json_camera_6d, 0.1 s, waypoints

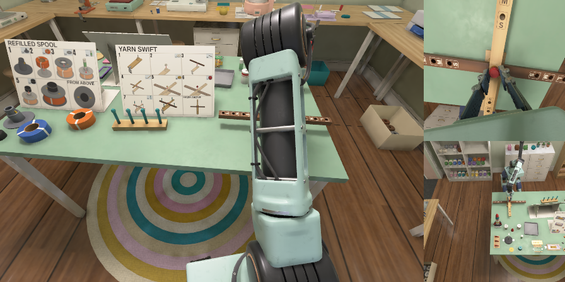R 258 -126 789, -1 68 74, 95 -22 21, 27. Base. Camera 597, 0 -68 -74
{"arm": {"position": [0.258, -0.126, 0.789], "rotation": [-0.306, -0.703, 0.642, 0.952, -0.221, 0.212], "gripper": 0.027}, "base": [0.000, 0.000, 0.000]}

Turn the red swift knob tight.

{"arm": {"position": [0.258, -0.125, 0.789], "rotation": [-0.870, -0.365, 0.332, 0.493, -0.637, 0.592], "gripper": 0.037}, "base": [0.000, 0.000, 0.000]}
